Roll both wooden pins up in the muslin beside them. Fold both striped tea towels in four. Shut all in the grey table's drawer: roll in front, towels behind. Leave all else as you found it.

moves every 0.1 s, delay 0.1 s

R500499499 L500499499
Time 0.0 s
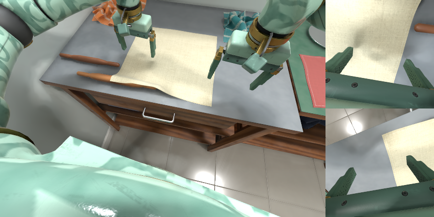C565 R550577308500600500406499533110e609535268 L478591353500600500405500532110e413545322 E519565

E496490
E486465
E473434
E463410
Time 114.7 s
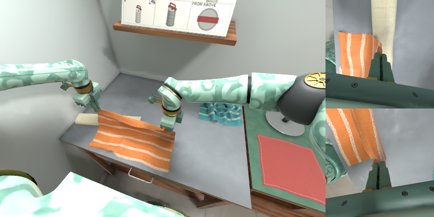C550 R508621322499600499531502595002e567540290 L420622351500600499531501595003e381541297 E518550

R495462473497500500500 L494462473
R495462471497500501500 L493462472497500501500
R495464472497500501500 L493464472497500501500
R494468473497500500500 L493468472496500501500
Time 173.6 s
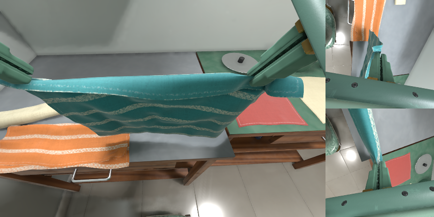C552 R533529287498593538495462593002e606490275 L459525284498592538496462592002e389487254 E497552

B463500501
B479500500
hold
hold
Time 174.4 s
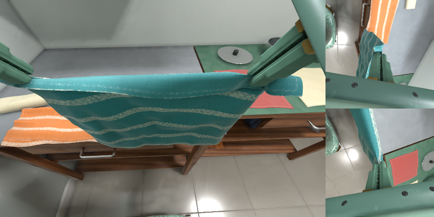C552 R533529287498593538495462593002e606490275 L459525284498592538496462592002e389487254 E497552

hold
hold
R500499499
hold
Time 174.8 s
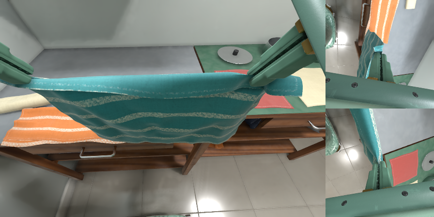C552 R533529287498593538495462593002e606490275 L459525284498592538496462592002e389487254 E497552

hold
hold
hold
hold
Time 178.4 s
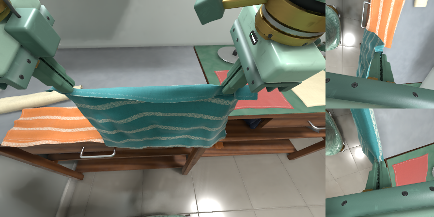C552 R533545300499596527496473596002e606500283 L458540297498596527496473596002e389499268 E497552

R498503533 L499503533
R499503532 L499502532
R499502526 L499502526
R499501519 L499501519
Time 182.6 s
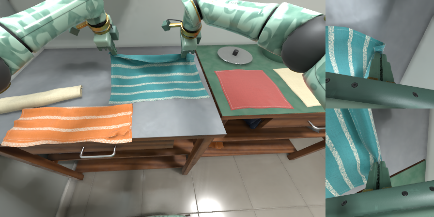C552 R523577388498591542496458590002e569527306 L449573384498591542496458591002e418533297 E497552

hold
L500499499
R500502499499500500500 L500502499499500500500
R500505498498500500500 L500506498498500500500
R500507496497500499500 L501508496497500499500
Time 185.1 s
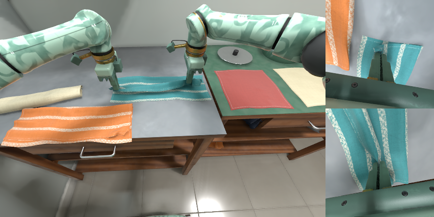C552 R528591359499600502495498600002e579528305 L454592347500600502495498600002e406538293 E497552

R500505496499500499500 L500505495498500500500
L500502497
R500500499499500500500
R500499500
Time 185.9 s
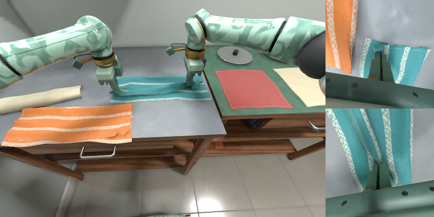C552 R528593357500600500495500600002e578529305 L454594346500600500495500600002e405539292 E497552

R501502483 L500503489
R501502480 L500504488
R501502481 L500504489
R500502486 L500503492
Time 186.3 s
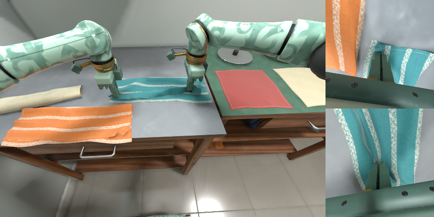C552 R528594351500600500495500600002e583529304 L454596342500600500495500600002e403539291 E497552

R500501492
L500500498
hold
hold
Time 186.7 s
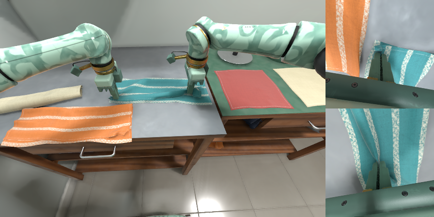C552 R529595348500600500495500600002e585529303 L454597340500600500495500600002e402540290 E497552

hold
R500499499500500500540 L500499499500500500540
R500498495500500500540 L500497496500500500540
R500495492500500500540 L500495494500500500540
R501491492501500500535 L500492495501500500518
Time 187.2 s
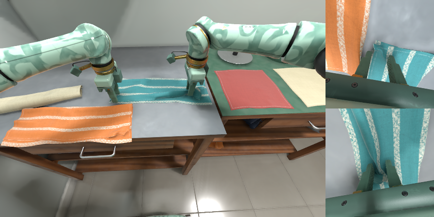C552 R528595347500600500495500600041e586529303 L454596340500600499495500600042e401539290 E497552

R502488494 L500489497
R502486496500500500500 L500486498500500500500
R502485497 L500486498
R502487498 L500488499
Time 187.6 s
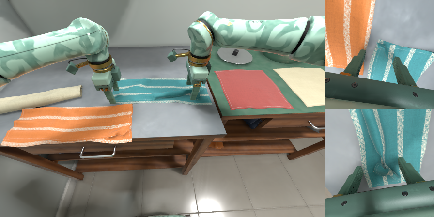C552 R529591345500600501495499600076e588527302 L454592338500600500495500600060e400537290 E497552

R501490498 L500491499
L500495499
R500498499
hold
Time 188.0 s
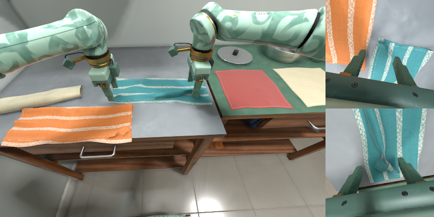C552 R529587344500600500495500600076e588524302 L454589338500600500495500600060e400535290 E497552

hold
R502499499500500500460 L506499503500500499460
R504499498500500500460 L513499506500500499460
R506500496500500500460 L523499511500500499460
R507500495500500500464 L530500515500500498486
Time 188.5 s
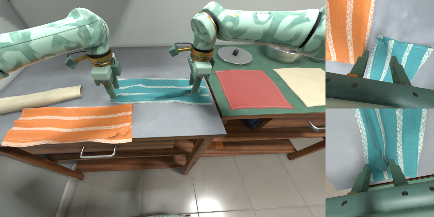C552 R530586344500600500495500600036e589524301 L457589340501600500495500600030e403535291 E497552

R509500494 L536500517501500497500
R510500494 L538500518501500496500
R509501495 L538500517
R507501496 L535500516501500497500
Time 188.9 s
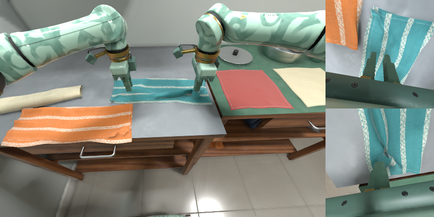C552 R534587342500600500495500600000e593524300 L470589346504600500495501600016e415536297 E497552

R506503497 L531502514501501497500
R505505497 L528504512501500497500
R504508498 L527507510501500498500
R503510498 L525509510501500498500
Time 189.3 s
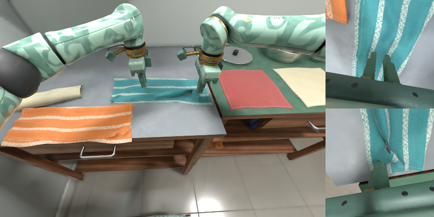C552 R536588341500600500495500600000e595525299 L484590353508600500496501600016e429537300 E497552

R503510499 L520510508
R502510499 L514510505501500499500
R501509499 L507509502501500499500
R500509500 L502509500
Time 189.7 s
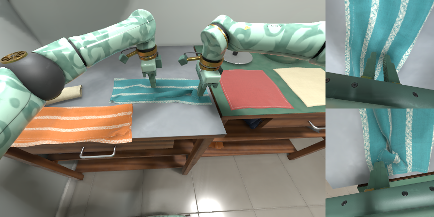C552 R538593341500600500495500600000e596527299 L492594356510600500496500600016e439540301 E497552

R500509501 L500508500
R499509501 L500508500
R500507500 L500506500
R500504500 L500504499
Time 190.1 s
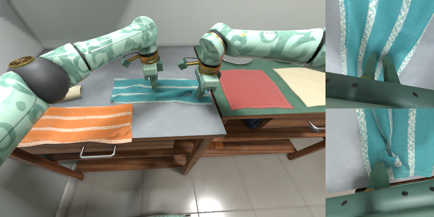C552 R538597341500600500495500600000e596530299 L493598356510599500496500600016e440542301 E497552

R500501500 L500502499
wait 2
R500500499
R501500499 L500501500
R503500498500498500500
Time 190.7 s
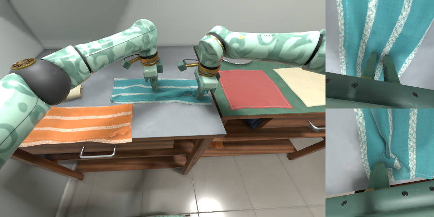C552 R538598341500600500495500600000e596530299 L493599356510599501496500600016e440543301 E497552

R505500496500496500500
R507500495500493500500
R509500495500491500500
R510500494500488500500
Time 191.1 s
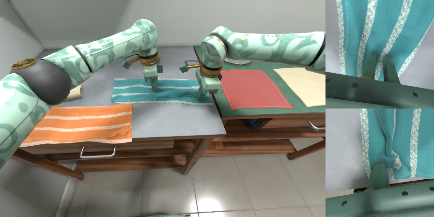C552 R539598340500600500490500599000e598530298 L493599356510599501496500600016e440543301 E497552

R511500493499487500500
R512500493499486500500
R512500493500487500500
R510500494500488499500
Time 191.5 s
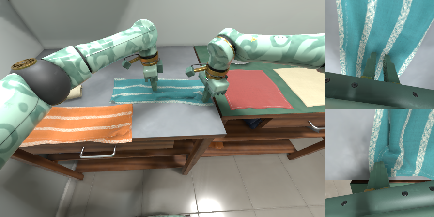C552 R544598338500600500472500596000e602529296 L493599356510599501496500600016e440543301 E497552

R509500495500489499500
R507500496500491500500
R505500497500495500500
R502500498499498500500
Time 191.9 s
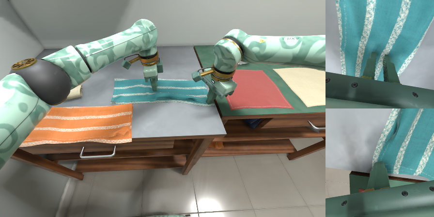C552 R548598336500600500457500590000e605529294 L493599356510599501496500600016e440543301 E497552

hold
hold
R500493500 L499492499
R500484500 L499482499
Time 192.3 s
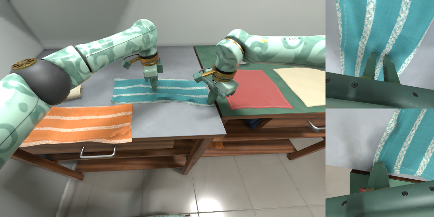C552 R548598335500600500455500589000e606528293 L493599356510599501496500600016e440543301 E497552

R499477500 L499473499
R498475500 L498472498
R496480501500498500500 L494477496
R494485502500497500500 L490484495501500500500
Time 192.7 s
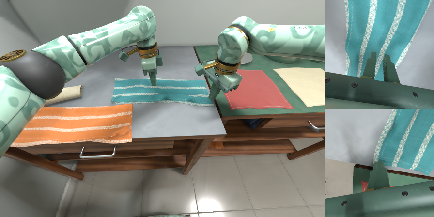C552 R548590335500600500455500589000e606524293 L492590356510599501496500600016e439538301 E497552

R490488504500494500500 L483488492
R487489505500492500500 L476489489502500500500
R485491506500490500500 L469490485503500500500
R483492507500488500500 L465491483503499500500e455493490
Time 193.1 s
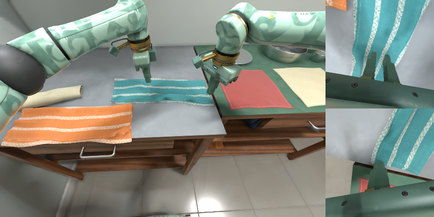C552 R544585337500600500448500586000e602521294 L486584353510599503495498600016e429536300 E497552

R481493507500487500500 L463493482503499500500
R481494507501487500500 L462494482503500501500
R481495507501488500500 L462494481504500501500
R481497507500488500500 L463495481504500500500
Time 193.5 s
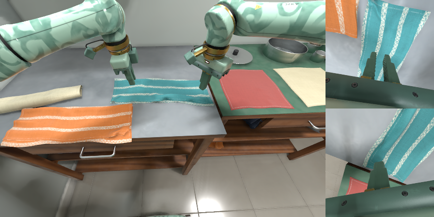C552 R537582340500600500434500575000e595519298 L471581346510599508495492600016e410533295 E497552

R480499507500487500500 L466497482503499500500
R480501507500487500500 L469498484503499501500
R478502508500487500500 L473499484503500501500
R476503508500486500500 L475500484503500500500
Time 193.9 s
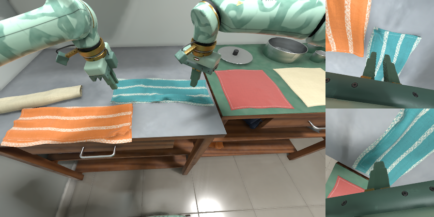C552 R528581343501600500421501562000e587519301 L457580339510598515494486599016e395534286 E497552

R474504509501485501500 L475501484503500500500
R474506509501484501500 L475500483504499500500
R473506509501484500500 L476500482504499501500
R473506509500484500500 L476501482504500501500
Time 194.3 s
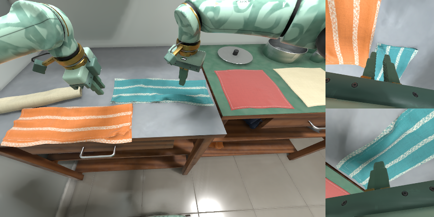C552 R518583347500600500410500543000e576520304 L446580332510597520493481598016e384535277 E497552

R473506509500485500500 L477501483504500500500
R475507508500485500500 L479501484504499500500
R477507508501486500500 L480500485503499500500
R479506507501488501500 L482500486503500500500
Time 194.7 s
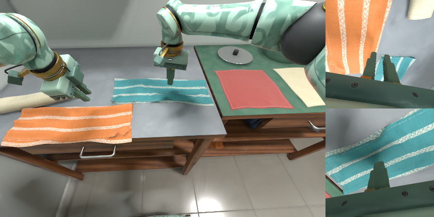C552 R507586351501600499403501522000e563523306 L437580326509596526493474596016e376536266 E497552

R482505506501490501500 L485501488503500500500
R485504505500492500500 L488501490502500501500
R489502504500494500500 L492500492501500500500
R493501502501496500500 L494500495501500500500
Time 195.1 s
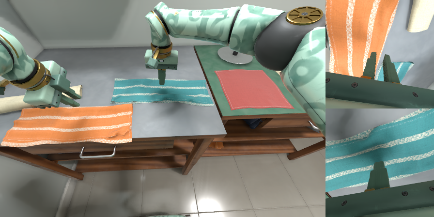C552 R499589354500600500400501507000e553525306 L430580321509595530493470595016e371537257 E497552

hold
hold
hold
R500503499500500500540 L500499499
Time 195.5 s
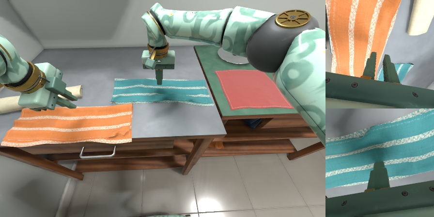C552 R497589354501600500400501503000e551526306 L429581319509595531493469595016e370537255 E497552

R500506499500500500540
R501510499500500500540
R501513499500500500511
R501513499
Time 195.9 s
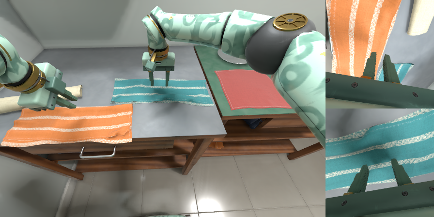C552 R497592354501600500400501503049e551527306 L428581319509595531493469595016e370537255 E497552

R501512499
R501509500
R501506500
R500504499
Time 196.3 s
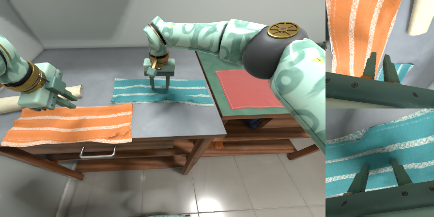C552 R498597354501600500400501503050e551530306 L428580319509595531493469595016e370537255 E497552

R500503499
hold
hold
R500502499500500500497
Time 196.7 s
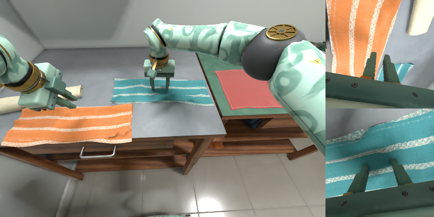C552 R498598354500600500400500503050e551531306 L428581319509595531493469595016e370537255 E497552

hold
R501502499500500500497
hold
R501502500499500500497
